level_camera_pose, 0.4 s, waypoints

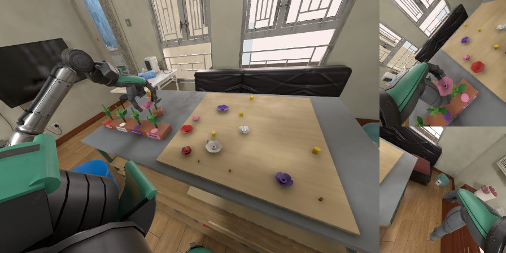R 498 80 -42, 0 100 0, 70 0 72, 96, tips 15 -12 123, 21 106 124, 4 106 125, -13 107 122, -28 104 102. L -202 211 432, 2 100 8, -62 8 -78, 50, tips 15 -15 124, 24 -79 126, 6 -79 126, -10 -41 62, -21 -40 56. Base. Head 45 30. Camera 1215, -10 62 77, 99 16 0
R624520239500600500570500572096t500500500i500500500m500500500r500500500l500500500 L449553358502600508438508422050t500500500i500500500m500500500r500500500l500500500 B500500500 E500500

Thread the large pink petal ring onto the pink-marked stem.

R625520239 L449555358503600508438508422035t501497500i500501500m500502500r500500501
